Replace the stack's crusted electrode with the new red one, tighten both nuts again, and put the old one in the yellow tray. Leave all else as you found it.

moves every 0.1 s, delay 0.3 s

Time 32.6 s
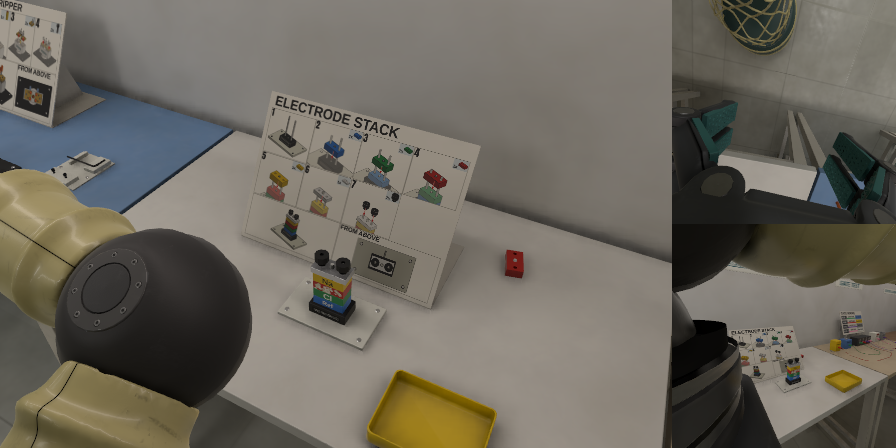C540 R360633365500600500417500556112e466564309

hold
B504500500
B514500500
B527500500
B539500500
B548500500
B555500500
B559500500
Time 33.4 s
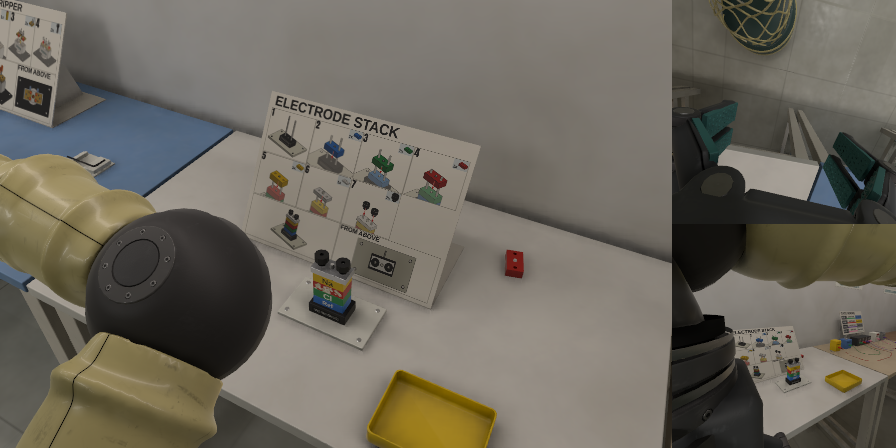C540 R365633371500600500417500556112e470564315

B559500500
B556500500
B549500500
B539500501
B527500501
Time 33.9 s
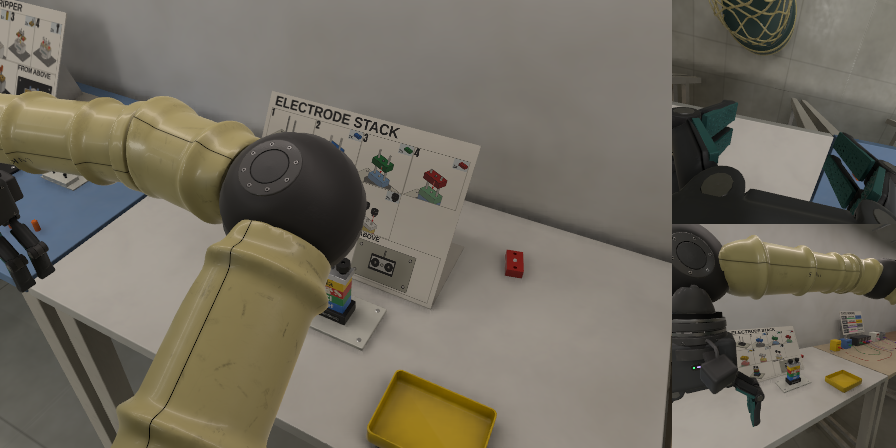C540 R382633397500600500417500556112e486564339

B513500500
hold
hold
hold
hold
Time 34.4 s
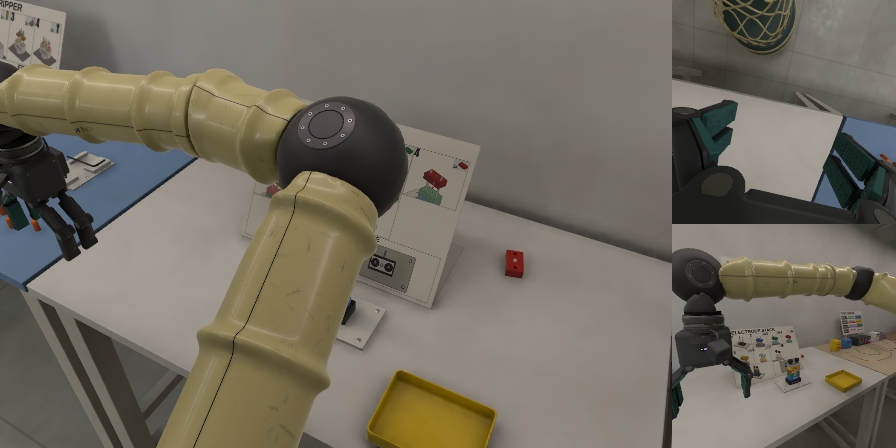C540 R390633409500600500417500556112e496564354

R506500500500502500500
R514499499500506500493
R526498500500511500500
R536498501500516500483
R545497501500523500500
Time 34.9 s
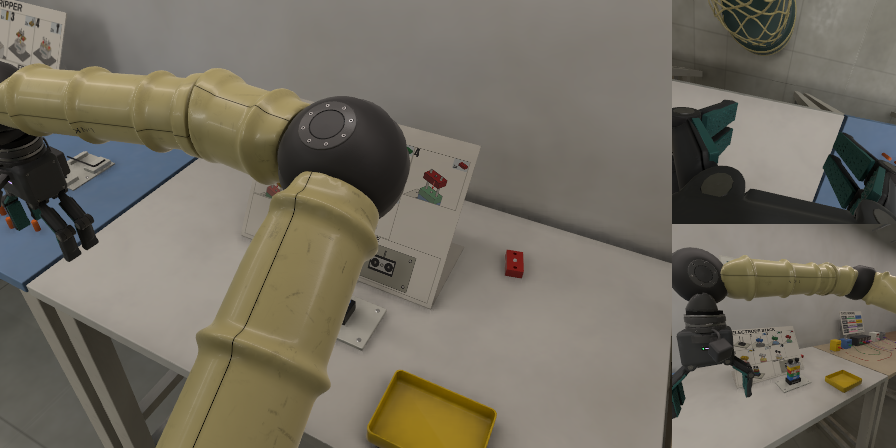C540 R391633409500600500418500558112e497564354

R553496501500530500486
R558495501500536500500
R560494501499540500484
R560494501499543500500
R560494502500545500482
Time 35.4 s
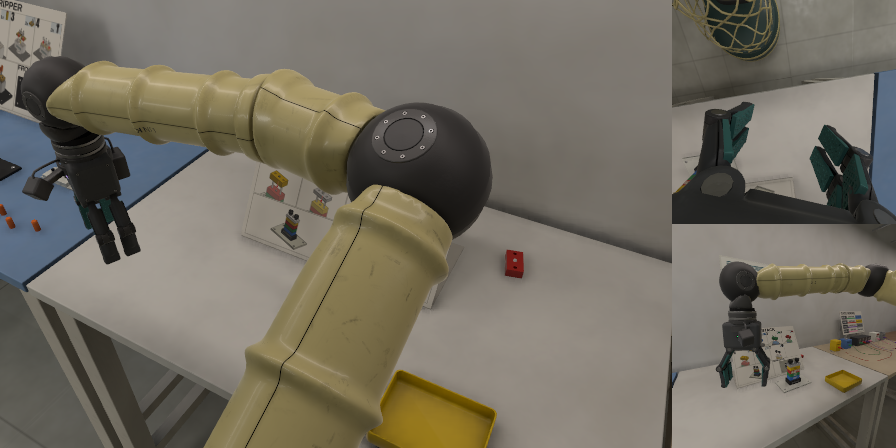C540 R415632409500600500450499586081e511561344

R560494501500546499500
R560495501500546499483
R560496501500546500500
R560497501500545500494
R560498501500543499500
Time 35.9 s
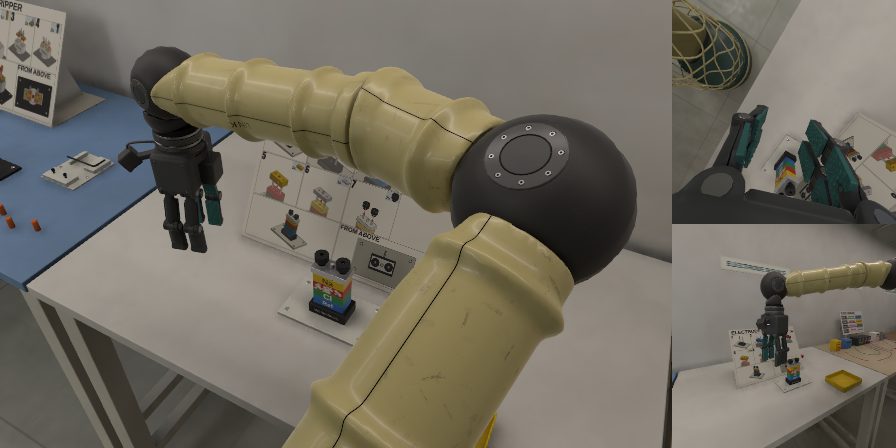C540 R444629409499600500522500598052e528553325

R560500502499541499500
R558504502500536499500
R554509501500531499500
R542516501500525500500
R528521501500518500500
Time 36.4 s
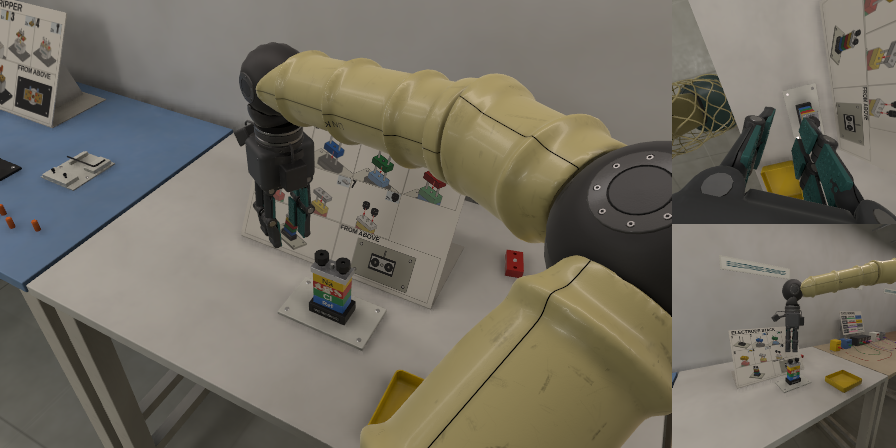C540 R477628409499600500587501549035e538548308

R514520501500509499500
R504515500500503499500
R499507500500501499500
R499502500
hold
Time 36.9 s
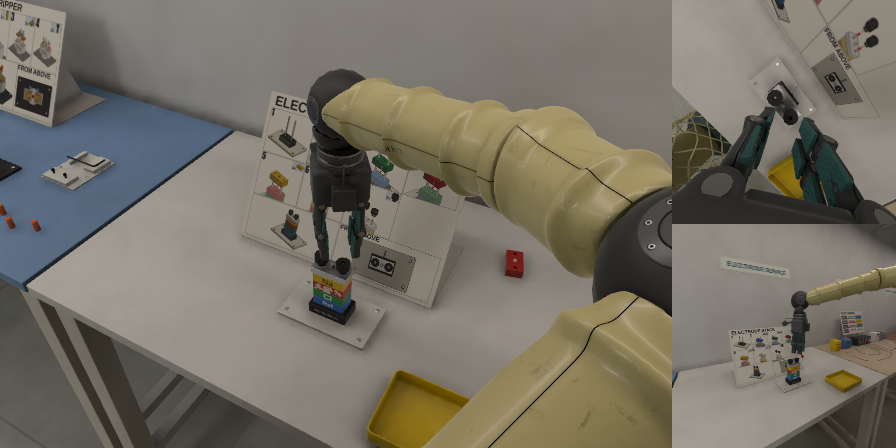C540 R498637410499600500599501510035e544550302

hold
R503504498500500500497
R505510496
R506518496
R505522497
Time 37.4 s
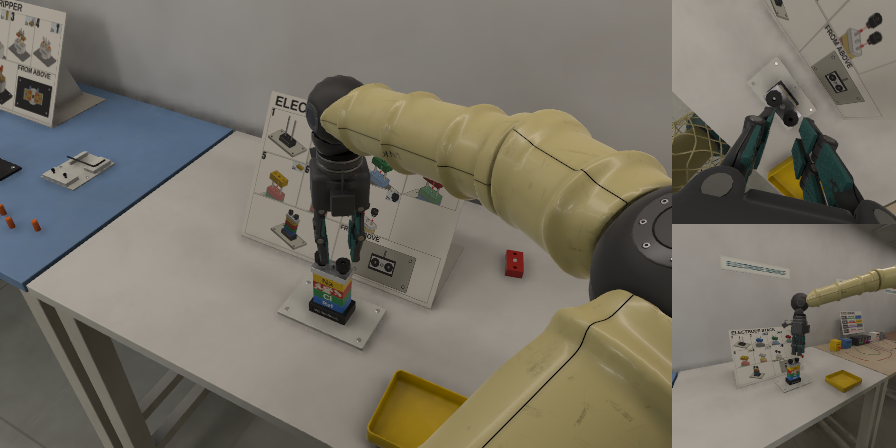C540 R498639409500600500600500509035e544551303

R502519499
R500513500
R499506500
hold
hold
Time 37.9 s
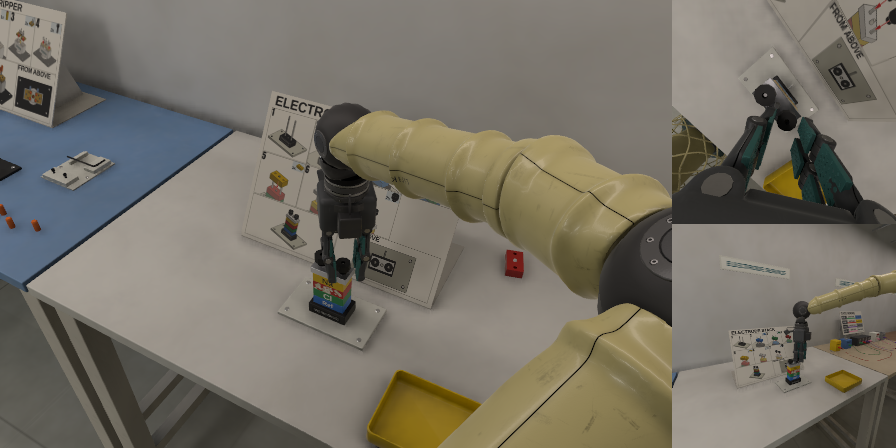C540 R500648408500600500600500509032e546554303

R500500500500500500469
R500500500
hold
hold
hold
hold
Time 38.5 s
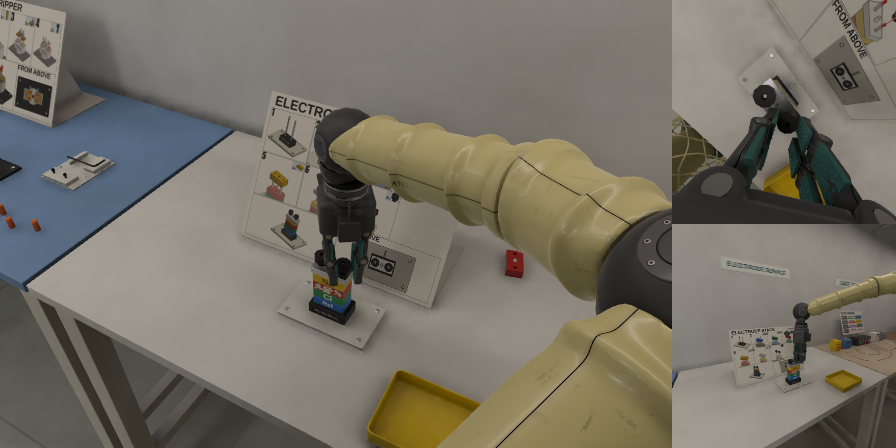C540 R500649408500600500600500509024e546555303

hold
hold
R501499500
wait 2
R502499501500491500500
R503499501500480500500
R504499502500470500500
R505499502501462500500
R505499504501456500500
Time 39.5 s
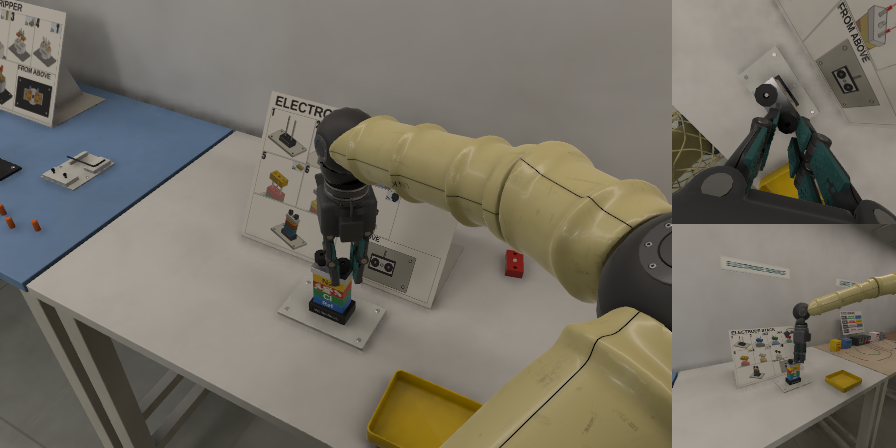C540 R500649408500600500598500519023e547555303

R505499505500453500500
R504499506500452500500
R503499506500452500500
R502499507500452500500
R501499507500452500500
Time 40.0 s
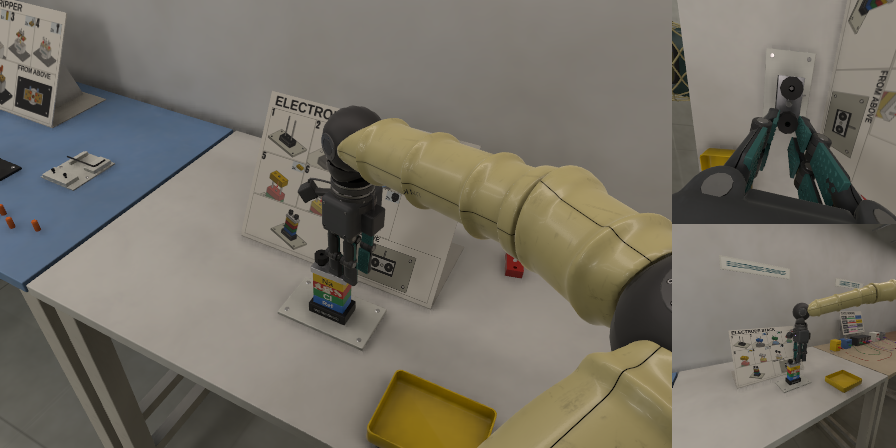C540 R502649409500600500558500582023e551563303

R500499507500452500500
R499499507500455500500
R500499504500472500500
R500499502500490500500
hold
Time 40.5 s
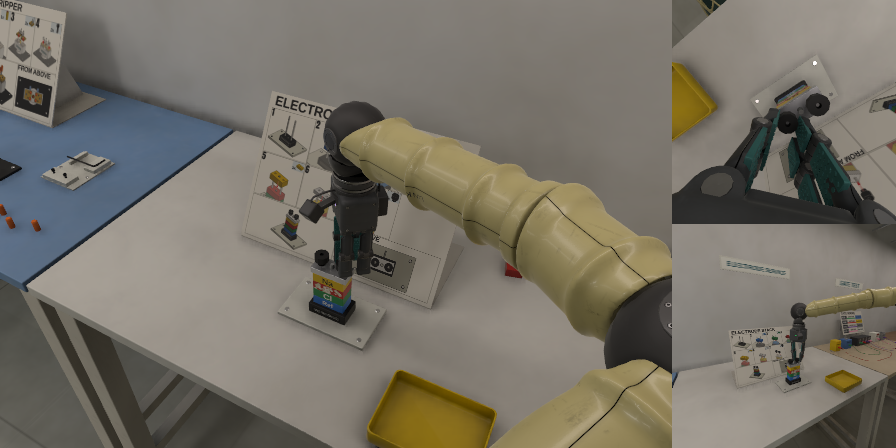C540 R503649412500600500473500596023e554571306

hold
R501499501500500500514
R502500501500503500507
R501500498500521500500
R501500495500540500500
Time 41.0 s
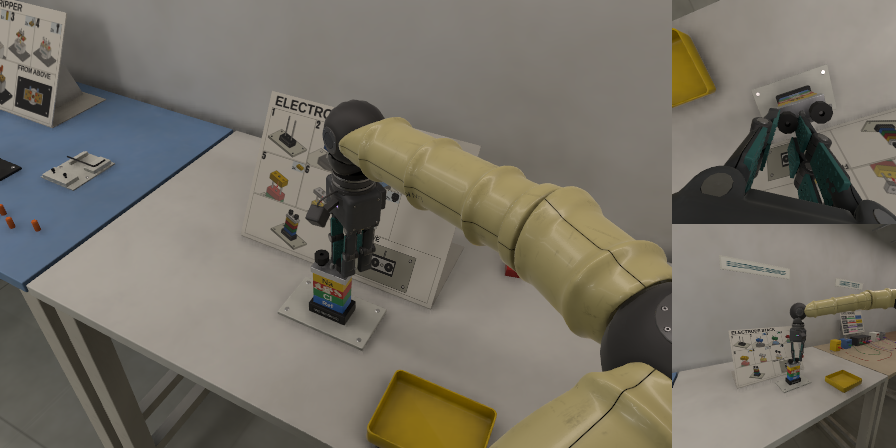C540 R503649413500600500457500590024e554573306

R500499493500549500500
R499499493500551500500
R497500494500551500500
R497499495500551500500
R495499495500551500500
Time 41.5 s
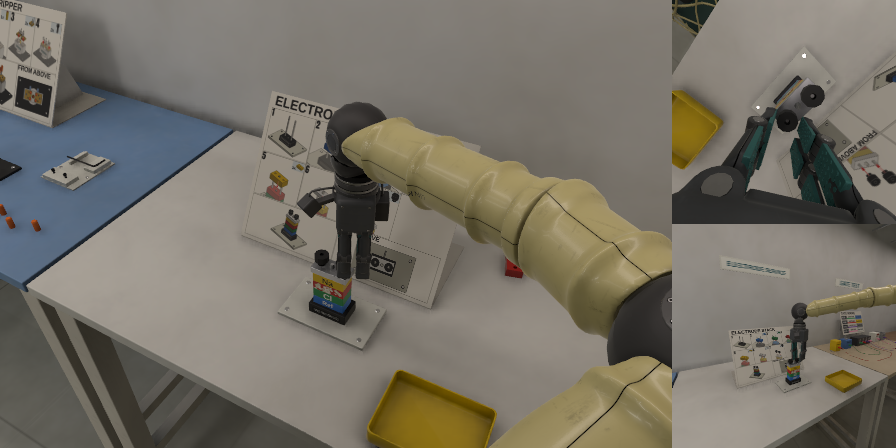C540 R504649411500600500506500600031e553569305

R494499495500551500500
R494499496500551499500
R494499498500547500470
R496499499500529500500
R499500500500511500500
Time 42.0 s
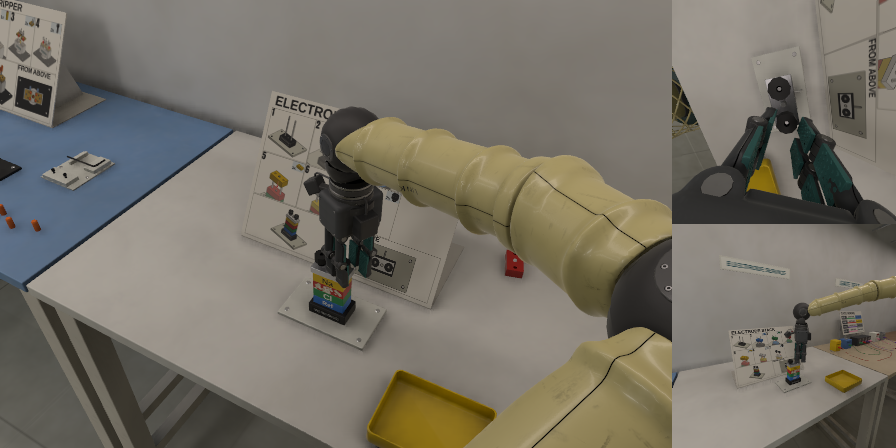C540 R501649408499600500590500544031e549560303

hold
R501500500500496500500
R503500501500478500500
R506500502500459500500
R507500503500450500500
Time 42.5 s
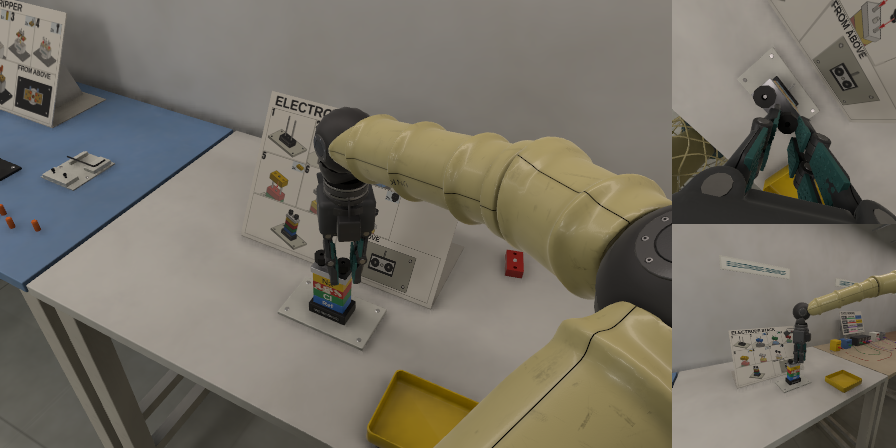C540 R500649408500600500600500510022e546554303

R506500504500449500500
R505500505500449500500
R505500506500449500500
R504500507500449500500
R503500508500449500500
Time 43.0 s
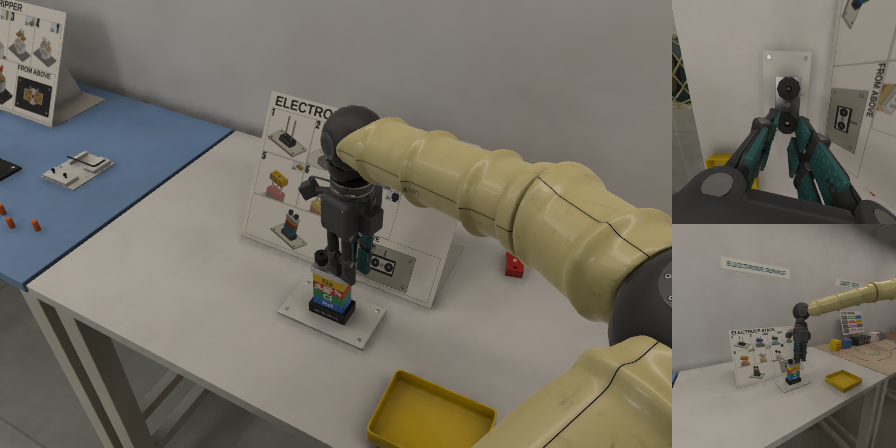C540 R502649409500600500564500577022e551562303

R502500508500448500500
R501501507501452500515
R501501505501470500508
hold
hold
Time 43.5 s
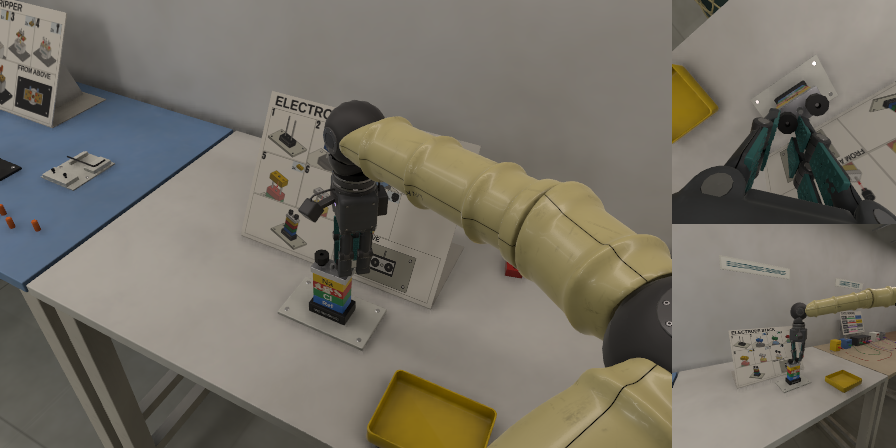C540 R503649412500600499482501598022e554571306

R499499500500503500500
R500499498500521500500
R501500495500541500500
R500499493500549500500
R499498493500551500500
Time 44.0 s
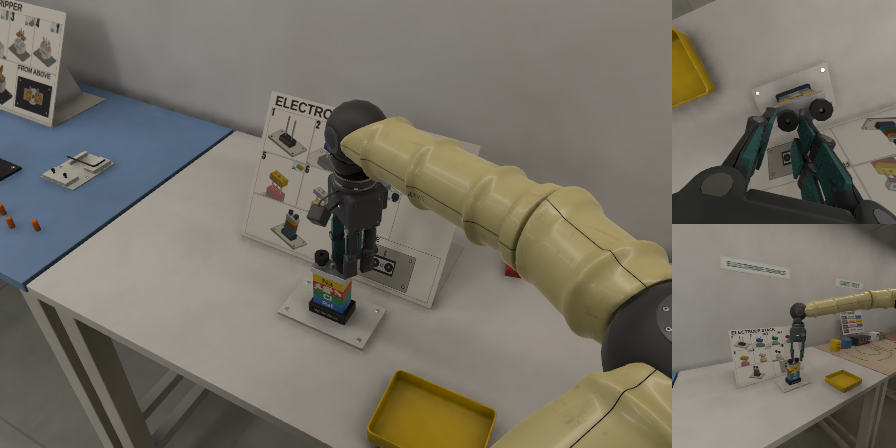C540 R503649413500600500462500593031e554573306

R497499494500551500500
R497499494500551500500
R496499494500551500500
R495499495500551500500
R494500497500551500500
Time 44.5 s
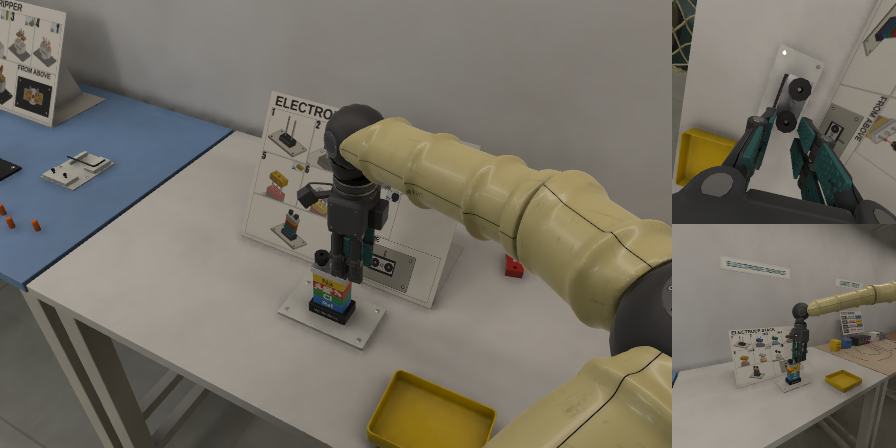C540 R503649410500600500551500586030e552565304

R493500498500547500470e490485501
R496499499500529500500
R499499499500511500500
hold
R501499500500496500500
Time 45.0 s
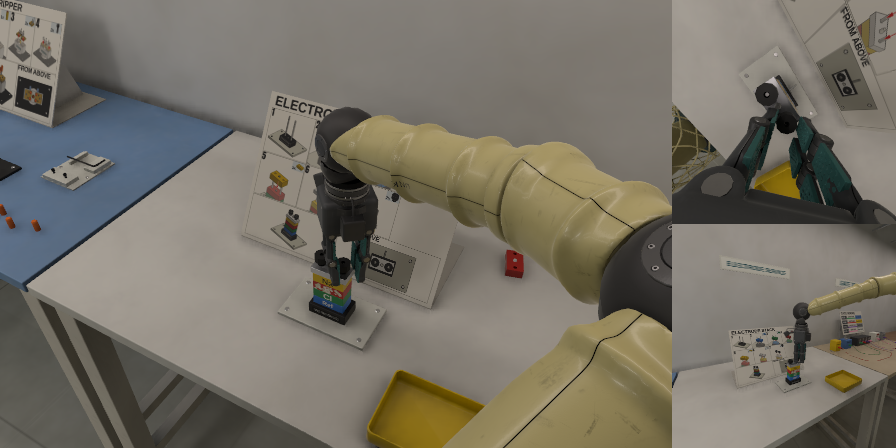C540 R500649408500600500599500514024e547556303

R503499501500478500500
R506499502500459500500
R506499503500451500500
R506499504500449500500
R506500505500448500500
